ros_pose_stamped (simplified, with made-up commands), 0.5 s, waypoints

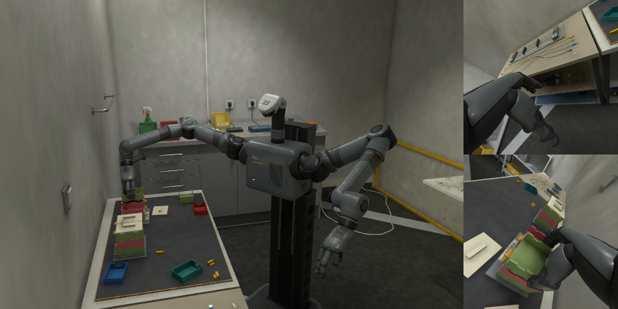R 465 -607 961, 0 0 -100, 61 79 -1, 72, tips 17 6 124, 28 94 125, 6 94 125, -14 42 56. L 421 467 976, 0 0 -100, -100 9 0, 96, tips 17 13 122, 29 -106 123, 6 -107 125, -13 -40 67. Base. Camera 1412 898 1681, -72 -63 -29, -65 76 -1
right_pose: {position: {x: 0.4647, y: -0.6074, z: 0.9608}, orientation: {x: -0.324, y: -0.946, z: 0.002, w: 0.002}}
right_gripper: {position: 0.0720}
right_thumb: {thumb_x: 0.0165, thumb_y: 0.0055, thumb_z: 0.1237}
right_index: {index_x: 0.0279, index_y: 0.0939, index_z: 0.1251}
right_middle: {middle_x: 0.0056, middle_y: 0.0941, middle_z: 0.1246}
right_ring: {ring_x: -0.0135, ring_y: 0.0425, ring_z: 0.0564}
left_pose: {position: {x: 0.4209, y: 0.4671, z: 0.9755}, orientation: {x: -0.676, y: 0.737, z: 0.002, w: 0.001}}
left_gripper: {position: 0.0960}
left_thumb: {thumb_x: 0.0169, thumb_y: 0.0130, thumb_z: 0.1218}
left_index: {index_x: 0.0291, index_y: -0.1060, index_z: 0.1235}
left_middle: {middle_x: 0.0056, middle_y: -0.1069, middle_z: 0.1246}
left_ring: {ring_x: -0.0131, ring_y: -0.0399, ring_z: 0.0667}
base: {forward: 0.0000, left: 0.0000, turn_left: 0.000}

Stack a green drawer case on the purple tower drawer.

right_pose: {position: {x: 0.4645, y: -0.6071, z: 0.9513}, orientation: {x: -0.324, y: -0.946, z: 0.002, w: 0.001}}
right_gripper: {position: 0.0568}
right_thumb: {thumb_x: 0.0196, thumb_y: 0.0395, thumb_z: 0.1187}
right_index: {index_x: 0.0269, index_y: 0.0759, index_z: 0.1260}
right_middle: {middle_x: 0.0056, middle_y: 0.0781, middle_z: 0.1236}
right_ring: {ring_x: -0.0134, ring_y: 0.0422, ring_z: 0.0567}
left_pose: {position: {x: 0.4211, y: 0.4673, z: 0.9754}, orientation: {x: -0.676, y: 0.737, z: 0.002, w: 0.001}}
left_thumb: {thumb_x: 0.0169, thumb_y: 0.0127, thumb_z: 0.1220}
left_ring: {ring_x: -0.0130, ring_y: -0.0399, ring_z: 0.0666}
